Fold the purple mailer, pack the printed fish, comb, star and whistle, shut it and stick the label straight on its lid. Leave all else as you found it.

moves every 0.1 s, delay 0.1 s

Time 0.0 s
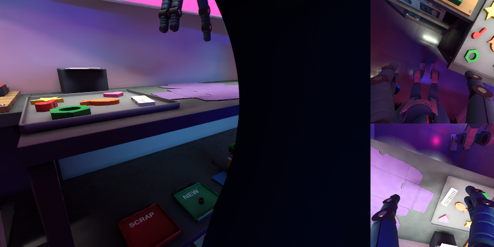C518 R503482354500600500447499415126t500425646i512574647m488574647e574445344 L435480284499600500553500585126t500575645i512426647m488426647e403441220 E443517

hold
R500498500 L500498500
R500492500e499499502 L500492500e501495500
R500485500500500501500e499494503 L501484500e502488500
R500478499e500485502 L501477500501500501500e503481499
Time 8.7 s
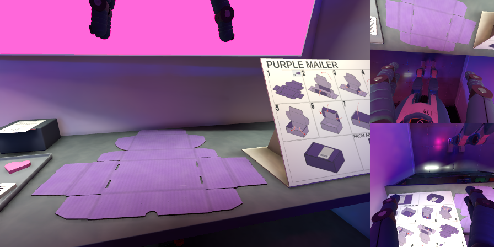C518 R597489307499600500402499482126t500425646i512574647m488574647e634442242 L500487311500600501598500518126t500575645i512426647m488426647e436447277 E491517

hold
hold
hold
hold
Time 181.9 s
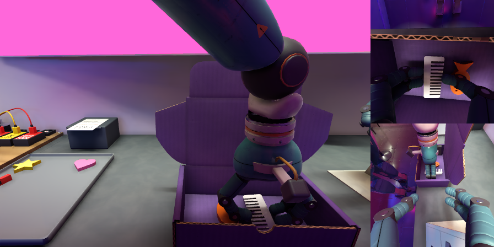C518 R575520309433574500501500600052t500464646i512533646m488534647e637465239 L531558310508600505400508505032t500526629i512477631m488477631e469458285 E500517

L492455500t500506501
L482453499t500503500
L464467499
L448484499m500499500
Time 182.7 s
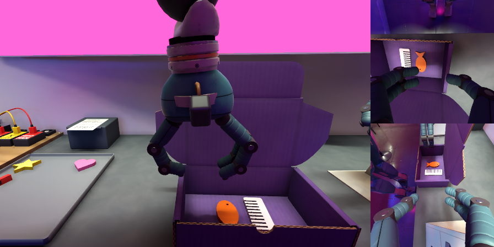C518 R575520309433574500501500600052t500464646i512533646m488534647e637465239 L503536309510599505401509505047t500533629i512469631m488469631e442435283 E500517

L442502511499493501500
L443503520500489501500
L445503525500486501500
L447503527499485502500
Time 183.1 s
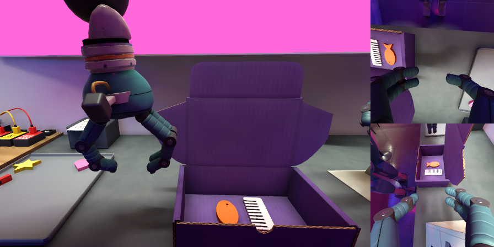C518 R575520309433574500501500600052t500464646i512533646m488534647e637465239 L478537314508599506400509495047t500533629i512469631m488469631e422434279 E500517

L446504528499485502500
L446504529500485502500
L447503528500484501500
L447503528500484501500
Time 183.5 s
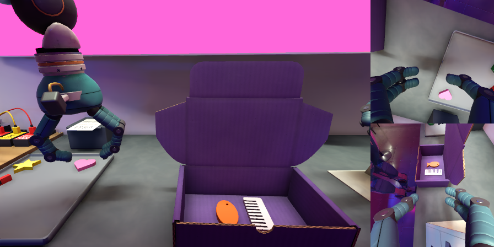C518 R575520309433574500501500600052t500464646i512533646m488534647e637465239 L454538325505600506404507473047t500533629i512469631m488469631e410438276 E500517

L447504528499485501500
L447504529499485502500
L448506528500485502500
L449510528500485501500
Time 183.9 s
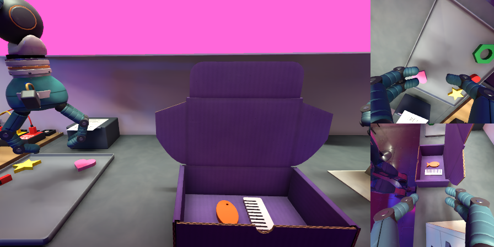C518 R575520309433574500501500600052t500464646i512533646m488534647e637465239 L430540337502600505413505451047t500533629i512469631m488469631e403444275 E500517

L450514527500485501500
L453516525500486502500
L461514521500489502500
L470511516501491501500
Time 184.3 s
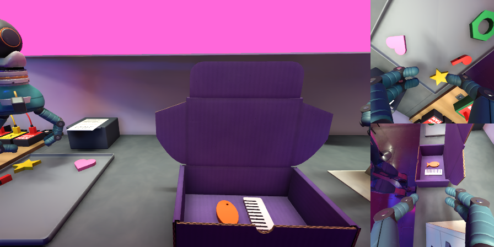C518 R575520309433575500501500600052t500464646i512533646m488534647e637465239 L408545348500600505426503433047t500533629i512469631m488469631e402456278 E500517

L483506509
hold
hold
hold
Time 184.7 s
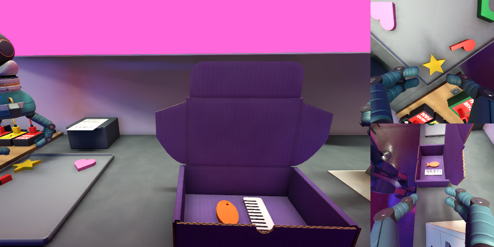C518 R575520309433575500501500600052t500464646i512533646m488534647e637465239 L400548352499600505432503427047t500533629i512469631m488469631e404463280 E500517

L499514500499500500500
L498527499498500499500
L499530498498500499500
L500521500
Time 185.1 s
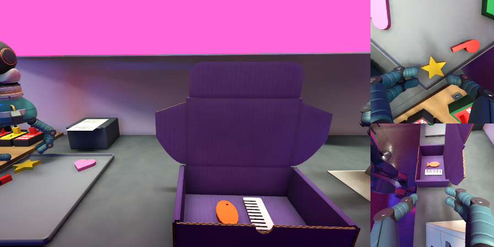C518 R575520309433574500501500600052t500464646i512533646m488534647e637465239 L399554352499600503432502427047t500533629i512469631m488469631e405468281 E500517

L501511500
hold
hold
Lt500500501
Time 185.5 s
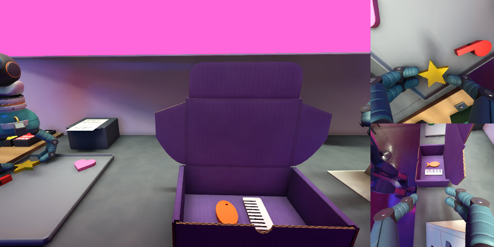C517 R575520309433574500501500600052t500464646i512533646m488534647e636466240 L399559352499600503432501427047t500533629i512469631m488469631e407472282 E500517

Lt500494501i500505500m500504500
Lt500493501m500505500
Li500505500m500505500
Lt500495501i500505500m500505500
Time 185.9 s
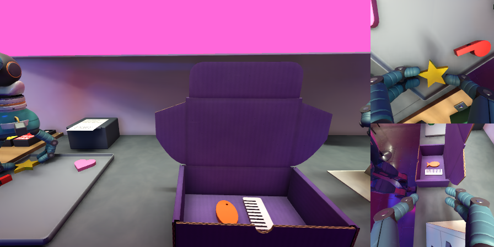C517 R575520309433574500501500600052t500464646i512533646m488534647e637466240 L399559352499600502432501427040t500529629i512472631m488471631e407472282 E500517

Li500505500m500505500
Lt500496500i500505500m500505500
Lt500501500i500505500m500505500
Li500505500m500505500
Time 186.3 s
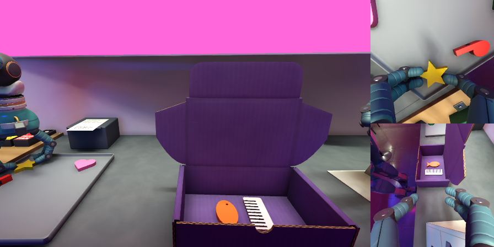C517 R575520309433574500501500600052t500464646i512533646m488534647e637466240 L399559352498600502432501427033t500527630i512478631m488477631e407472282 E500517

Li500505500m500505500
L500504500i500505500m500505500
Li500505500m500505500
Li500505500m500505500
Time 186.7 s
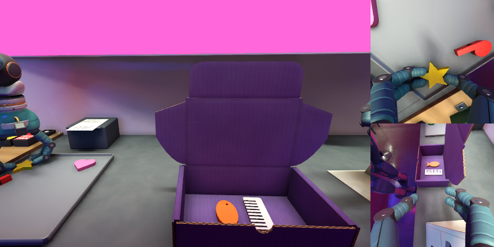C518 R575520310433574500501500600052t500464646i512533646m488534647e637465239 L399559352499600503432501427029t500529629i512483631m488483631e407472282 E500517

Li500506500m500505500
Li500506500m500505500
Li500506499m500506500
Lt500505502i500506499m500506499
Li500507499m500506499
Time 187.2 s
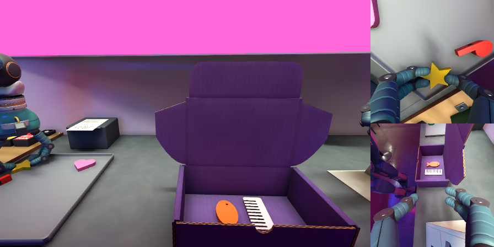C518 R575520310433574500501500600052t500464646i512533646m488534647e637465239 L399559352499600503432502427025t500530630i512489632m488488631e407472282 E500517

Lm500506499
Lt500501502i500502499m500501499
Lt500498501i500502498m500502498
Lt500495500i500503497m500503497
Lm500504497
Lt500495499i500505497
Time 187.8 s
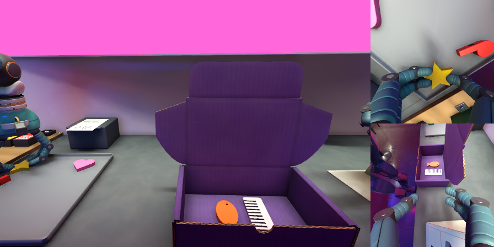C518 R575520309433574500501500600052t500464646i512533646m488534647e637465239 L399559352499600503432502427025t500533631i512491631m488491631e407472282 E500517

L499500499500500500500
L499495499
L499486500
L499480500
L499486499
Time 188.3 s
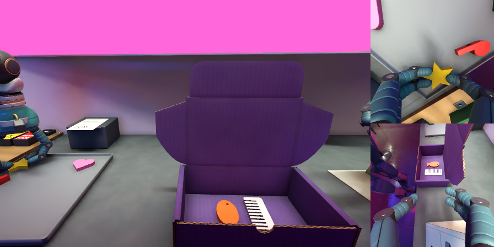C518 R575520309433574500501500600052t500464646i512533646m488534647e637465239 L399556352499600503432501427024t500533631i512492631m488491631e406470281 E500517

hold
L500501500
hold
hold
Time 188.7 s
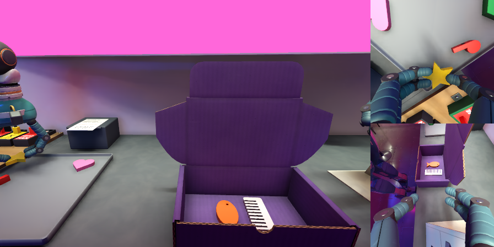C518 R575520309433574500501500600052t500464646i512533646m488534647e637465239 L399552352499600503432502427024t500533631i512492631m488491631e405467281 E500517

hold
L500482500
L504464498e497471496
L520463491500503500500
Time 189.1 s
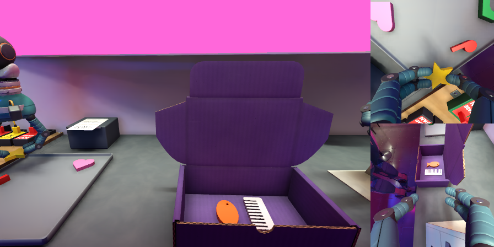C518 R575520309433574500501500600052t500464646i512533646m488534647e637465239 L399547352499600503432502427024t500533631i512492631m488491631e405465281 E500517

L537475482499507501500
L548488476499508501500
L553495474500509501500
L554500473499509501500
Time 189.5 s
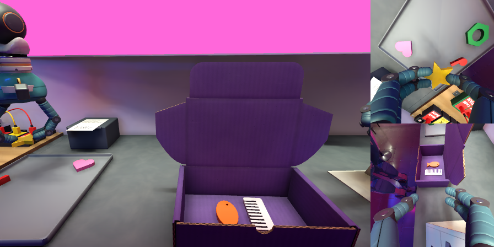C518 R575520309433574500501500600052t500464646i512533646m488534647e637466239 L416538344498600503425501434024t500533631i512492631m488491631e404449277 E500517

L555500474499509501500
L555501473499510501500
L555500473499510501500
L554500474500509501500
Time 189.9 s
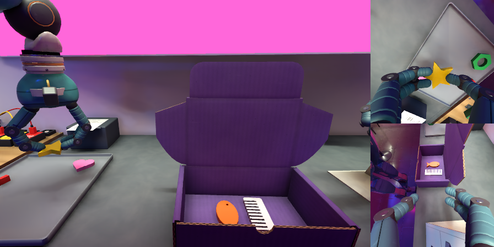C518 R575520309433574500501500600052t500464646i512533646m488534647e637466239 L440538333496600503416499445024t500533631i512492631m488491631e409440277 E500517

L554500474500509500500
L555500473499509500500
L554500474499509501500e538488505
L555500474500510501500e550482502
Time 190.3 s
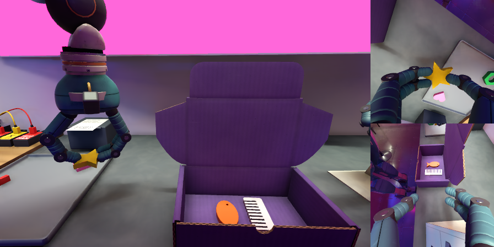C518 R575520309433575500501500600052t500464646i512533646m488534647e637466239 L464538322495600503410497457024t500533631i512492631m488491631e421435279 E500517

L554500475500510501500e555483499
L556501480499511501500e552492499
L557500488499514501500e546505502
L559500496499516502500e542515504
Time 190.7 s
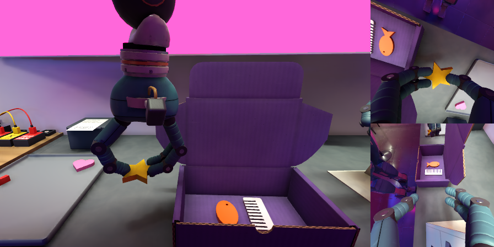C518 R575520309433574500501500600052t500464646i512533646m488534647e637466239 L489538313494600504404495473024t500533631i512492631m488491631e444429280 E500517

L559502503500518502500
L558509505500518501500
L550518504500516501500
L531531502500510501500
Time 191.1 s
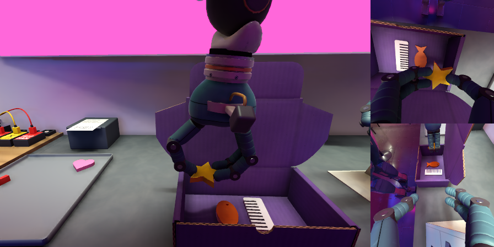C518 R575520309433575500501500600052t500464646i512533646m488534647e637465239 L514541314492600505400492499024t500533631i512492631m488491631e462438282 E500517

L511539501
L501535501
L499524501
L499512500
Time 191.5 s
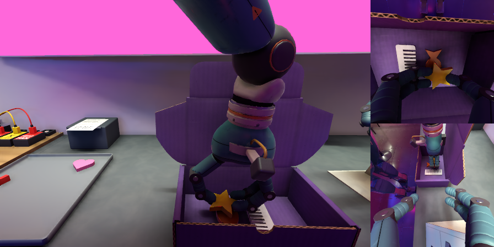C518 R575520309433575500501500600052t500464646i512533646m488534647e637465239 L519555314491599505401491505024t500533631i512492631m488491631e472452283 E500517

L499504500
hold
hold
L500500500i500502498m500502499
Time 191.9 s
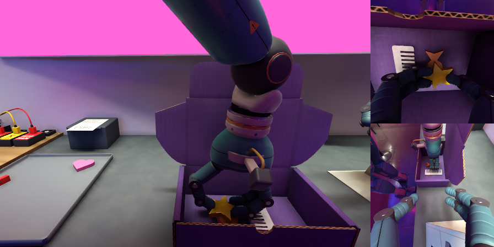C518 R575520309433574500501500600052t500464646i512533646m488534647e637466239 L519557314492599506400491504024t500533631i512492631m488492630e472454283 E500517

L500499500i500494499m500494500
L500498500i500485500m500485501
L500495500t500496499i500485500m500483500
L500481497t500498499i500485500m500485500
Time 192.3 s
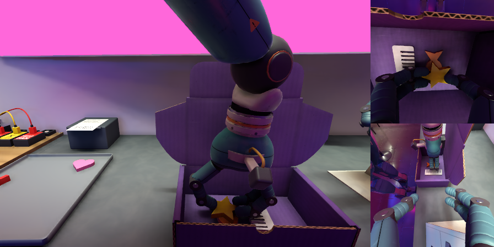C518 R575520309433574500501500600052t500464646i512533646m488534647e637466239 L519556314491599506400491504029t500529630i512483631m488483631e472453283 E500517

L497466494i500492500m500492500
L486457492m500497500
L472459490
L455472493
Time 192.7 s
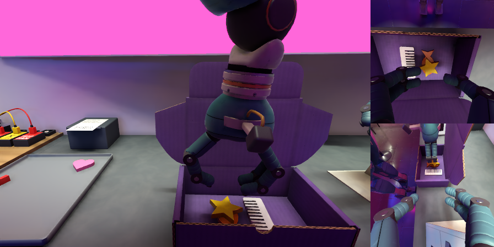C518 R575520309433574500501500600052t500464646i512533646m488534647e637465239 L515542311492599506400491504038t500528629i512473631m488472631e467442282 E500517

L442489496
L436498499499504500500
L437500502499508500500
L436501507498514500500
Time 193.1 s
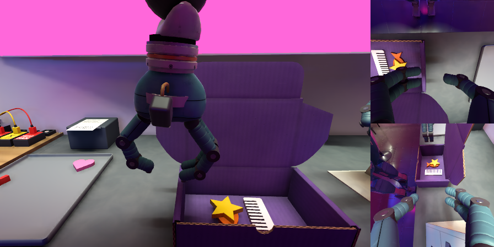C518 R575520309433574500501500600052t500464646i512533646m488534647e637466239 L490536310492600506401492509038t500528629i512473631m488472631e448430280 E500517

L437503512498521500500
L438504515498525500500
L439503516498525500500e438518491
L439503517498525499500
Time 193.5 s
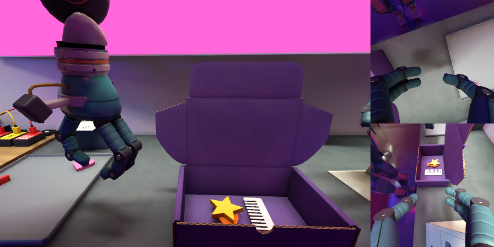C518 R575520309433574500501500600052t500464646i512533646m488534647e637466239 L463538314495600505408493539038t500528629i512473631m488472631e424430278 E500517

L438504517498526499500
L439504516498526500500
L438504516499526500500
L439506517499527499500
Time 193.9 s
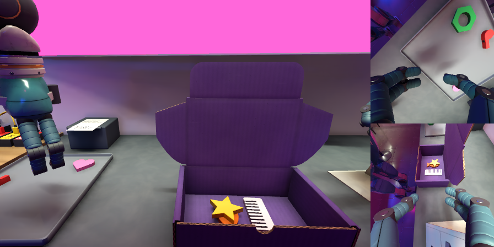C518 R575520309433574500501500600052t500464646i512533646m488534647e637466239 L435539321498600503429496571038t500528629i512473631m488472631e401439271 E500517

L439508517498527499500
L442513516498525500500e484518493
L446516515499523500500e489519497
L454515512499520500500e492519499
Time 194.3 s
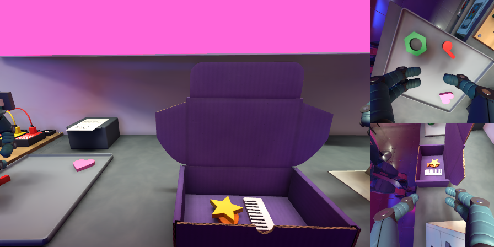C518 R575520309433574500501500600052t500464646i512533646m488534647e637465239 L409544328500600501461499592038t500528629i512473631m488472631e390447266 E500517

L464512509499516500500e496516501
L481507505500509500500
L495503502
hold
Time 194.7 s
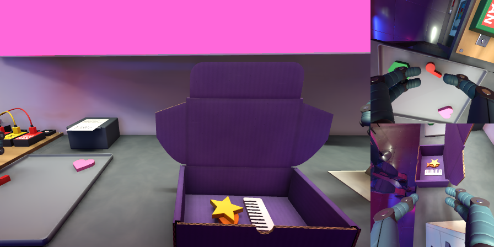C518 R575520309433574500501500600052t500464646i512533646m488534647e637465239 L396548331501600500479501598038t500528629i512473631m488472631e387454266 E500517

hold
L501514499
L501527498
L500529499
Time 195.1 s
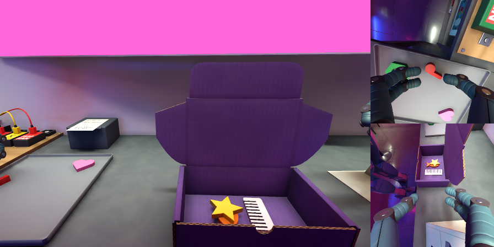C518 R575520309433574500501500600052t500464646i512533646m488534647e637466239 L397552330500600500479500598038t500528629i512473631m488472631e388455267 E500517

L500521500
L501511500
L500503500
hold
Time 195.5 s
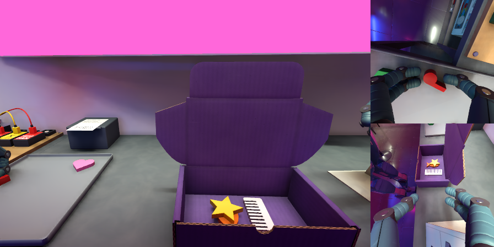C518 R575520309433574500501500600052t500464646i512533646m488534647e637466239 L397560330500600500479500598038t500528629i512473631m488472631e389461269 E500517

hold
Lt500494500i500505500m500505500
hold
Lt500495500i500505500m500505500
Li500505500m500505500
Lt500499500i500505500m500505500
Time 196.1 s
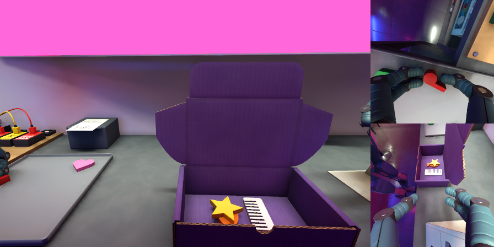C518 R575520309433574500501500600052t500464646i512533646m488534647e637466239 L397560330500600500479500598029t500523629i512477631m488477631e389461269 E500517

Lt500498500i500505500m500505500
Lt500497500i500505500m500505500
Lt500497500i500505500m500505500
Lt500496500i500505500m500505500
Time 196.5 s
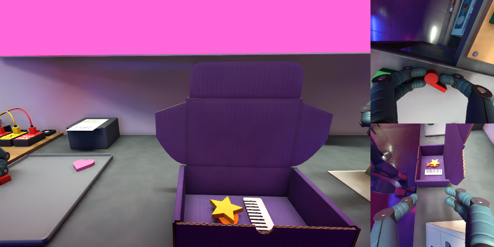C518 R575520309433574500501500600052t500464646i512533646m488534647e637466239 L397560330500600500479500598021t500521630i512483631m488482631e389461269 E500517

Lt500501500i500505500m500505500
Lt500500499i500501499m500501499
Lt500497497i500502498m500502498
Lt500494497i500502498m500502498
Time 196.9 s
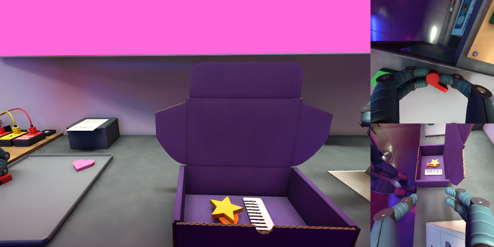C518 R575520309433574500501500600052t500464646i512533646m488534647e637466239 L397560330500600500479500598017t500521630i512486631m488486631e389461269 E500517

Li500503498
L500498500t500494498i500504498m500504498
L500494500i500505498
L500488500m500505498
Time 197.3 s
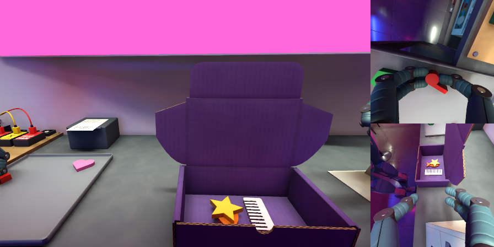C518 R575520309433574500501500600052t500464646i512533646m488534647e637466239 L397559330500600500479500598016t500519629i512486631m488485630e388461268 E500517

L500482500
L500484500
L500492500
hold
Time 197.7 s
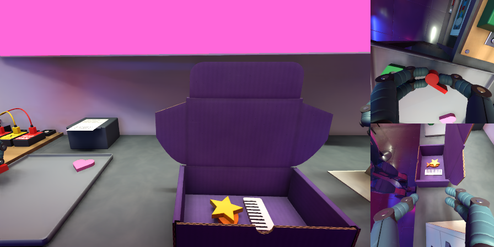C518 R575520309433574500501500600052t500464646i512533646m488534647e637466239 L397553330500600500479500598016t500518629i512486631m488485631e387457267 E500517

hold
hold
L501479500
L505461499500499500500
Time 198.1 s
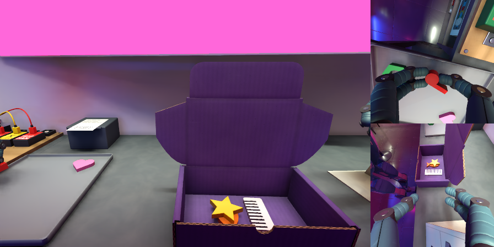C518 R575520309433574500501500600052t500464646i512533646m488534647e637466239 L397552330500600500479500598016t500518629i512486631m488485631e387457267 E500517

L524463494500494500500
L544477488499489499500e507478499
L556489485499486499500e512480504
L561496484500485499500
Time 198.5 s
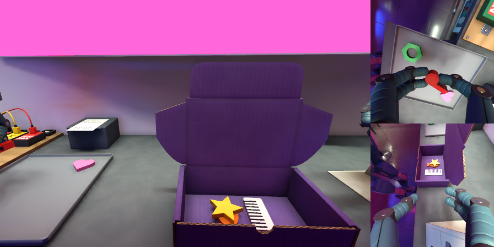C518 R575520309433574500501500600052t500464646i512533646m488534647e637466239 L410538327501600500468500595016t500518629i512486631m488485631e388448264 E500517

L561500483499485499500
L561499484499484498500t500496499
L562501484499484498500
L562500484500484498500e532489517
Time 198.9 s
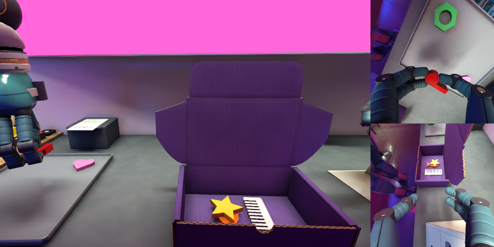C518 R575520310433575500501500600052t500464646i512533646m488534647e637465239 L437538320503600500447502585016t500519629i512486631m488486631e395442269 E500517

L561500484500484499500
L561500484500484499500
L561501483499484498500
L561500484499484498500
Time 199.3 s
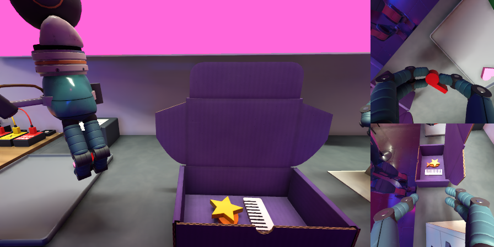C518 R575520309433574500501500600052t500464646i512533646m488534647e637466239 L464538314504600501429502570016t500519629i512486631m488486631e411437276 E500517

L561499485500484498500
L562499487500483498500
L562500491499481498500e554497507
L563501494499479498500e557500504
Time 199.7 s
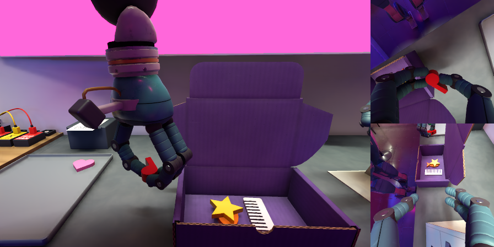C518 R575520309433575500501500600052t500464646i512533646m488534647e637466239 L491538308507600502414505550016t500519629i512486631m488486631e431435282 E500517

L563500496500478498500e554503500
L563500496500478498500
L560508496500479498500
L553517497500482498500
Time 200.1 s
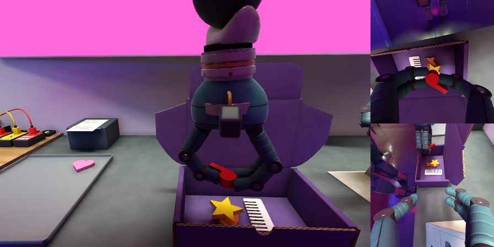C518 R575520309433574500501500600052t500464646i512533646m488534647e637466239 L519539306508600503402507519016t500519629i512486631m488486631e455437282 E500517

L533531498500488499500
L512542499
L501539500
L499527501
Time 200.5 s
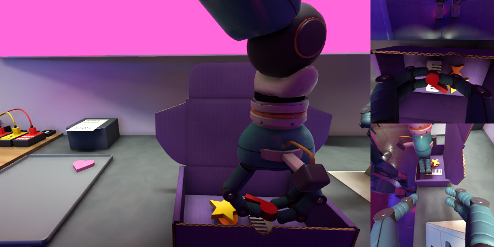C518 R575520309433575500501500600052t500464646i512533646m488534647e637466239 L531553306508600504400508505016t500519629i512486631m488486631e472448282 E500517

L499514500
hold
hold
hold
R499497501500500502500t500509500i500492500m500491500 L500500500t500498500i500503499m500503499
